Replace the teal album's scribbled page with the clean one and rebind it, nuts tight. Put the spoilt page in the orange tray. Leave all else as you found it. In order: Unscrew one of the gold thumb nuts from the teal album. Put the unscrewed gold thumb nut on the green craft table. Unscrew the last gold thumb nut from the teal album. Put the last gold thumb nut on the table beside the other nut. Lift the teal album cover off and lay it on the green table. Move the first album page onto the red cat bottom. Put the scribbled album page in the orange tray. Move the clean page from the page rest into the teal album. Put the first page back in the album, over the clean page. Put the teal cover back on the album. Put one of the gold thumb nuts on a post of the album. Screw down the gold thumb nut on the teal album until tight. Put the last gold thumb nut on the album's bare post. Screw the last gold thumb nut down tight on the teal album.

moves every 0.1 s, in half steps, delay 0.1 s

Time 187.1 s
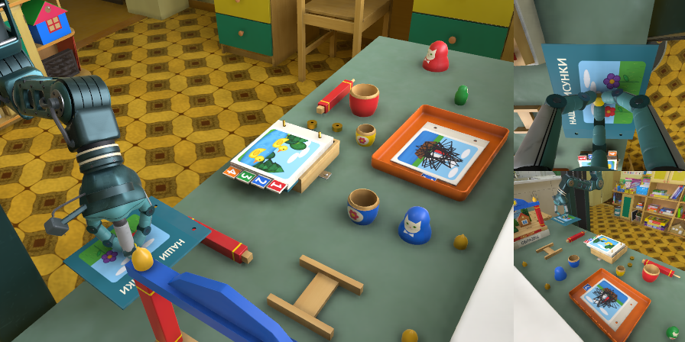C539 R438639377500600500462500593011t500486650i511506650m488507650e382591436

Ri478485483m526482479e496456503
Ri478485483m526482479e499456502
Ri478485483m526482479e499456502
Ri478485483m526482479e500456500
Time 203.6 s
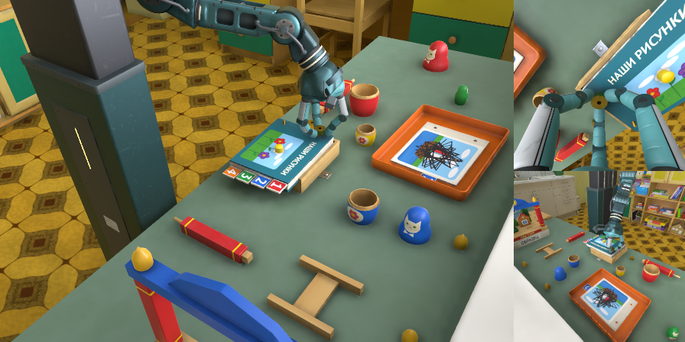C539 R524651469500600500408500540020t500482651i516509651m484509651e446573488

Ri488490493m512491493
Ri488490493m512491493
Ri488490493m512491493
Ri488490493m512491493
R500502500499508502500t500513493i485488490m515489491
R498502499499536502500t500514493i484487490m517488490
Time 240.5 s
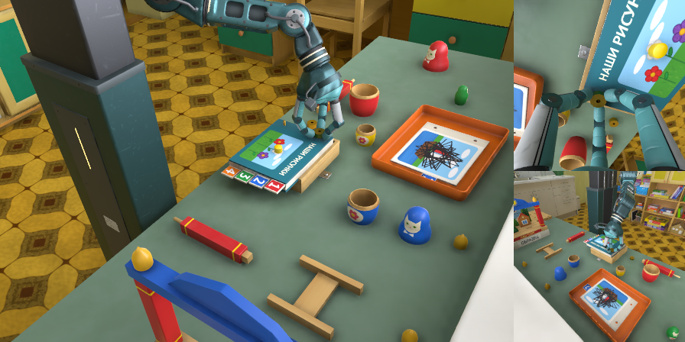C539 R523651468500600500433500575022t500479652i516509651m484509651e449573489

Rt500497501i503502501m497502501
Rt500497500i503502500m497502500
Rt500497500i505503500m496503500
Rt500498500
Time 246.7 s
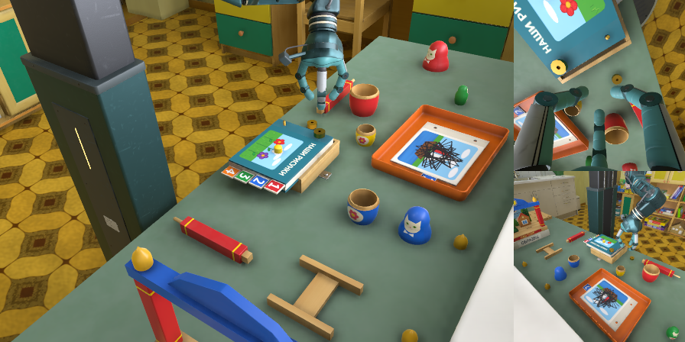C539 R526643490500600499511501599040t500472652i525514652m475514652e465569494

R479560534502502501500
R482552518
R486538506
R492520503503502499500
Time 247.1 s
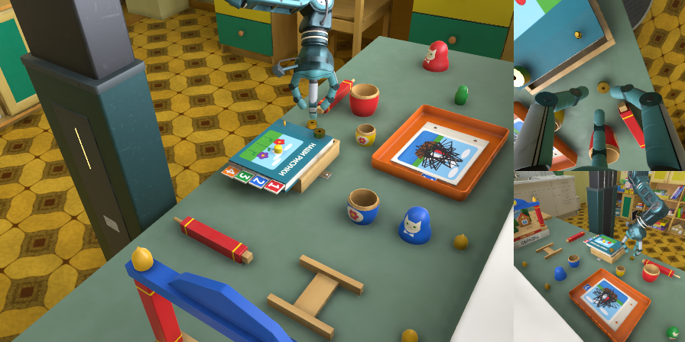C539 R522655497500600499512501599040t500472652i525514652m475514652e468568498

R497508501
hold
hold
R499506502
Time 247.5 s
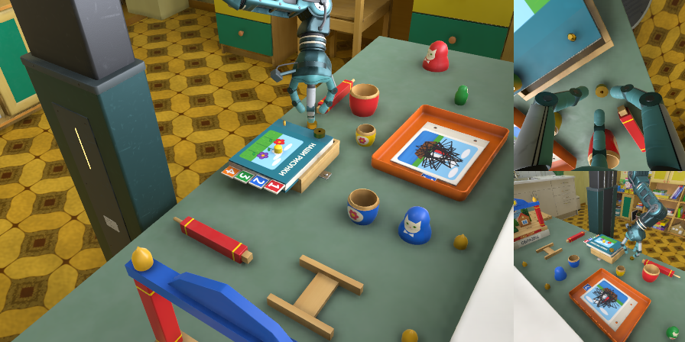C539 R522656497500600500513500599040t500472652i525514652m475514652e468568497

R500516504
R500526504
R502532505
R500534504
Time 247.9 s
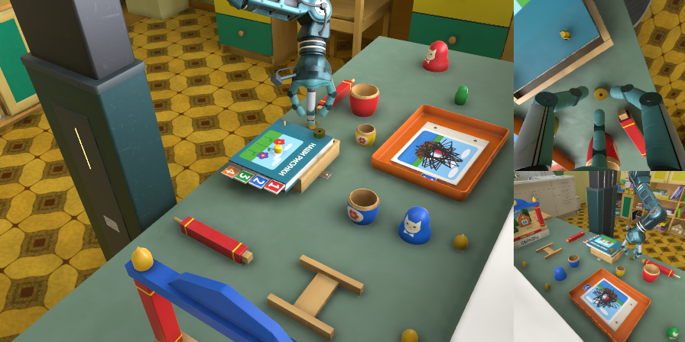C539 R522660498500600500513500599040t500472652i525514652m475514652e470567498

R501528503498500499500
R500518500
R500510500
R500504500
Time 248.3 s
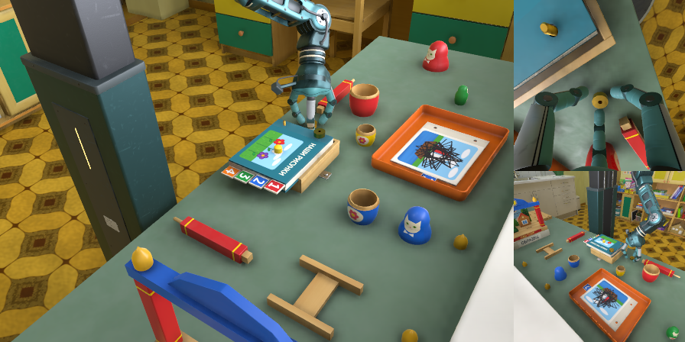C539 R522666498500600500513500599040t500472652i525514652m475514652e477564501

hold
hold
Rt500505500i496498500m504497500
Rt500511500i491495500m509495500
Rt500501500i498499500m502499500
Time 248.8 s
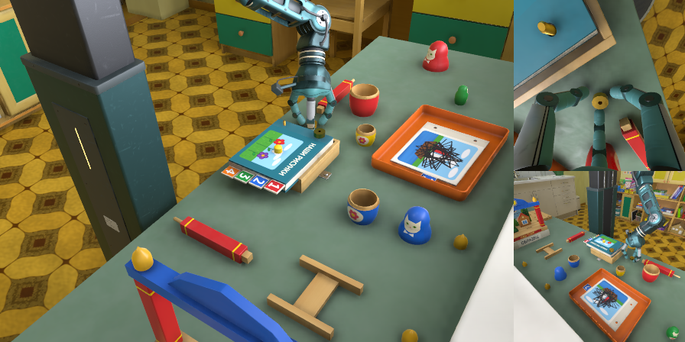C539 R522666498500600500513500599036t500475652i523513652m477513652e477564501

Rt500506498i493496497m508496497
Rt500503500i498499500m503498500
Ri497498501
Rt500498501i502501501m499501501
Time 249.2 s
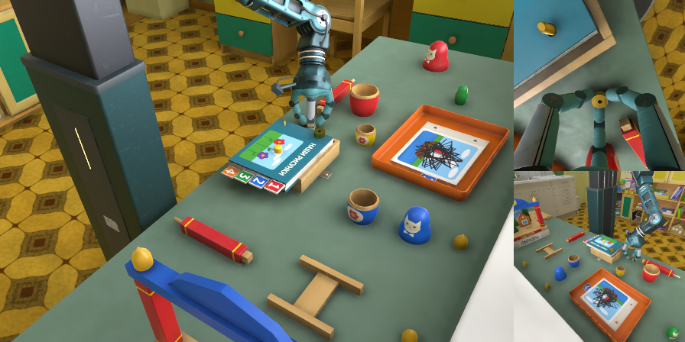C539 R522666498500600500513500599023t500481652i518510651m482510652e477564501

Rt500503498i495497497m506497497
Rt500508495i488493493m512493493
Rt500511494i486492492m515492491
Rm513492493
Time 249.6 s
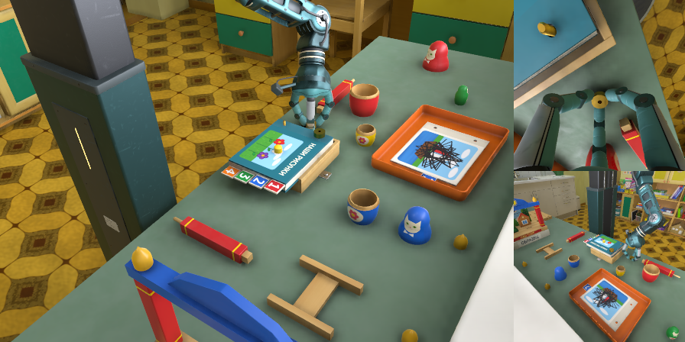C539 R522666498500600500513500599020t500482651i517510651m484509651e477564501

Rt500509496
hold
Ri488493494
hold
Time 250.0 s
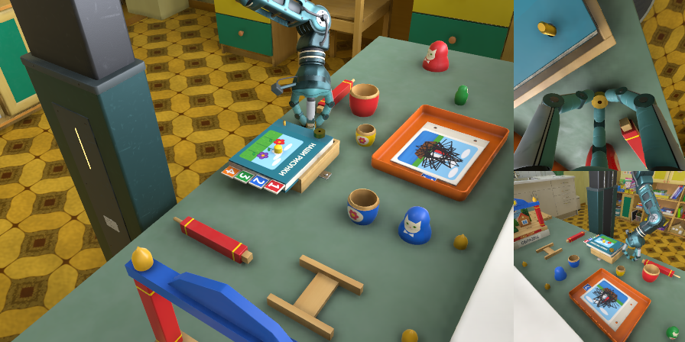C539 R522666498500600500513500599020t500482651i516509651m484509651e477564501

R500498500
R500492500
R498478499500496500500
R496462500500492500500
R492446498500482500500
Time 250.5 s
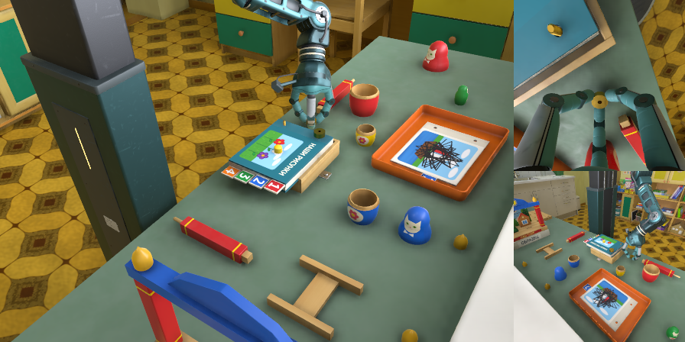C539 R522663498500600500511500599020t500482651i516509651m484509651e474566500

R486432493502468501500
R476426486502452501500
R465426481500440500500
R455440474500432500500
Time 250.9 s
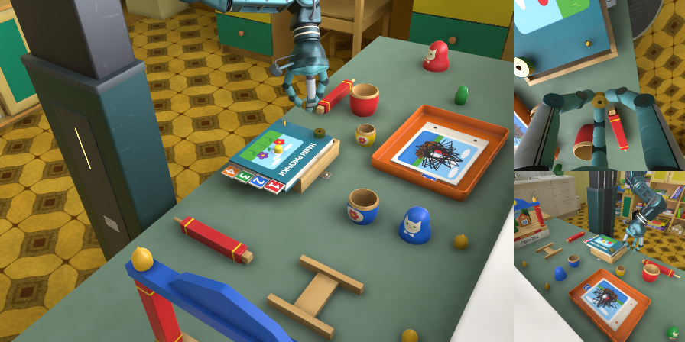C539 R518649496500600500486500599020t500482651i516509651m484509651e458571495

R450462467500428500500
R448482461500430500500
R452498466498438499500
R460506472499450497500
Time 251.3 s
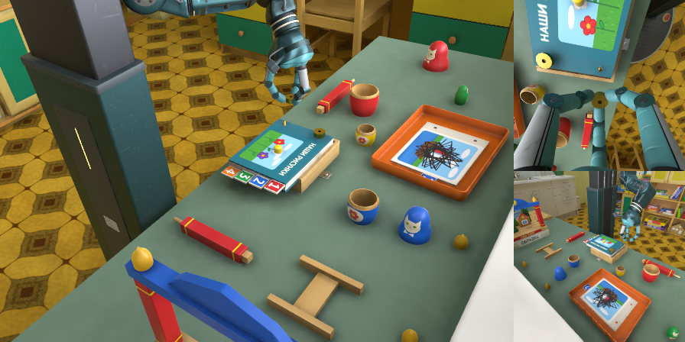C539 R507642489499600500437500577020t500482651i516509651m484509651e433572487

R472510480501464498500
R484508488500480500500
R494504495500492500500
R498502499500498500500
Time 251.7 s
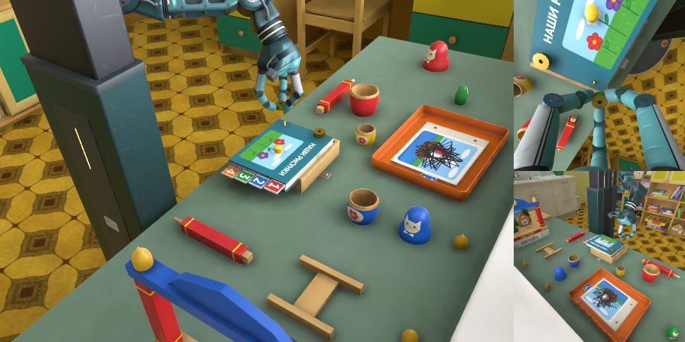C539 R503643486500600500424500565020t500482651i516509651m484509651e426572487

hold
hold
R501502498500494500500
R502504496500488500500
R502508492500478500500
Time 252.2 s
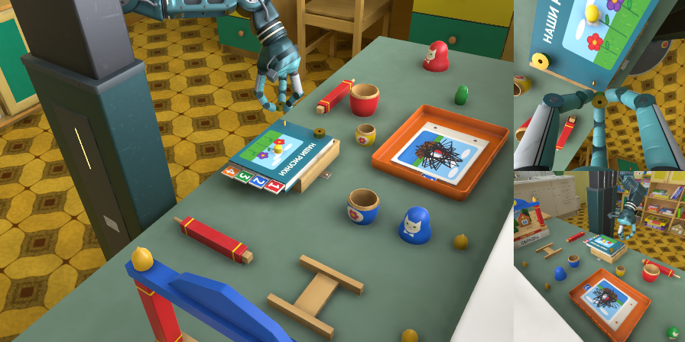C539 R503644486500600500423500564020t500482651i516509651m484509651e426571487

R504510491500468500500
R505512489500462500500
R507512490500462500500
R505512489500466500500
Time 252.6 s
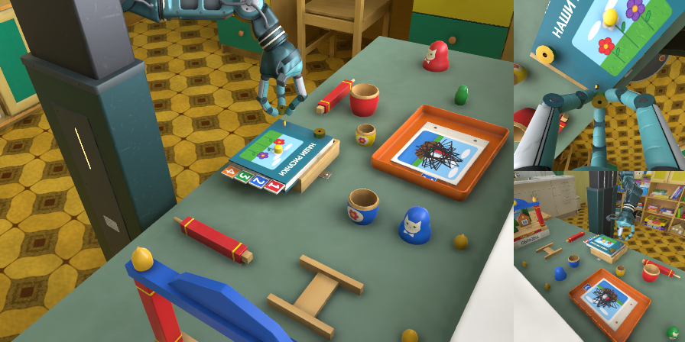C539 R504646484500600500412500547020t500482651i516509651m484509651e424571488

R504512491501472498500
R503512495501482498500
R501514498500490500500
R500512500
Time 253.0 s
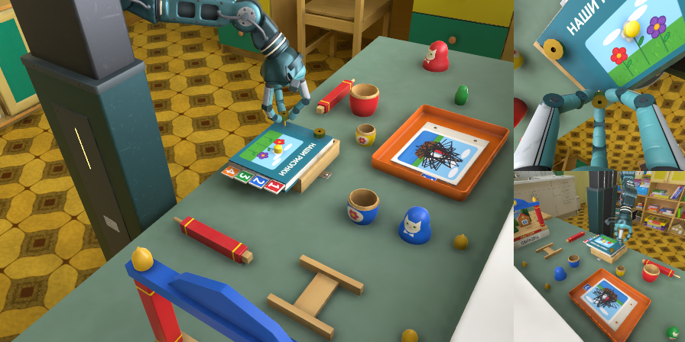C539 R504649482500600500404500528020t500482651i516509651m484509651e425571490

R500512500
R498510499
hold
R500502500
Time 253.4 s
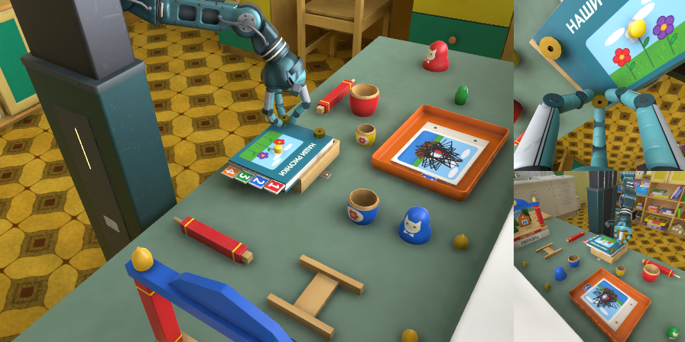C539 R504651482500600500404500526020t500482651i516509651m484509651e425571490

hold
hold
R498502499500530500500t500511495i485491492m515491492
R497502501499558502500t500512494i483490490m517490490
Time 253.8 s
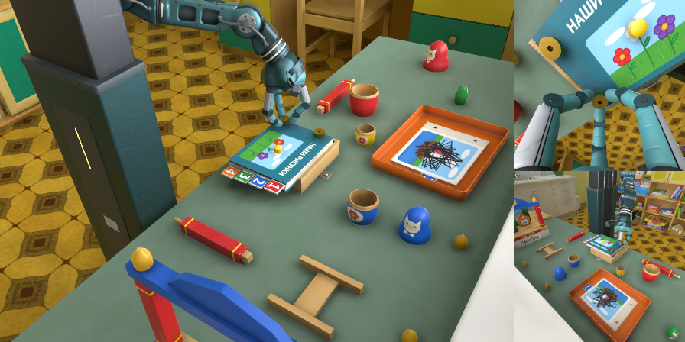C539 R504651482500600500404500528020t500482651i516509651m484509651e425571490

R497502501499574502500t500513494
R498502499500588500500
R500502500500606500500
R500502500500616500500
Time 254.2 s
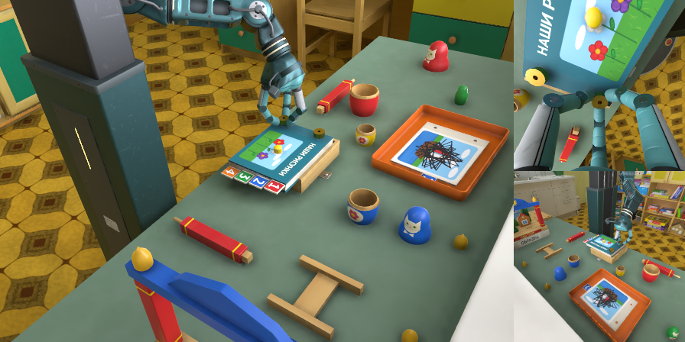C539 R504651482500600500434500575019t500482651i516509650m484509651e429572488

R500500500499618502500
R499500502499618502500
R501500503499618502500
R501500503499618502500
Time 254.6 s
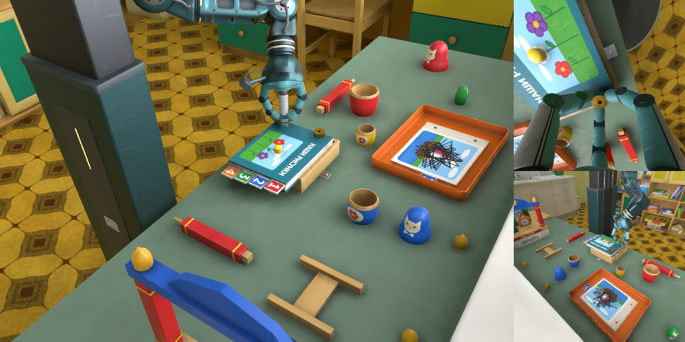C539 R504651482500600500522500598019t500482651i516509650m485509651e446573490

R502500501501616503500t500511495i486491492m515491492
R502500501502582501500t500505498i494496497m506496497
R502500501500538500500t500499500i501500500m499500500
R501500503500476500500t500499500
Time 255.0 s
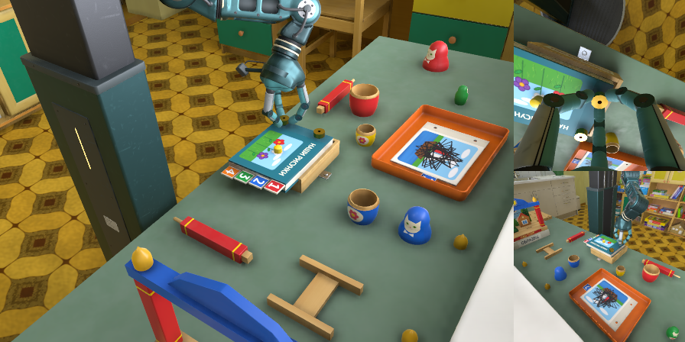C539 R504651482500600500571500570020t500482651i517510651m484509651e454572490

R501502503502422501500t500498500i501501500m499501500
R500502500502390501500t500498500i502501500m498501500
R498500499500382500500m498501500
R498500499501382498500t500499500i502501500
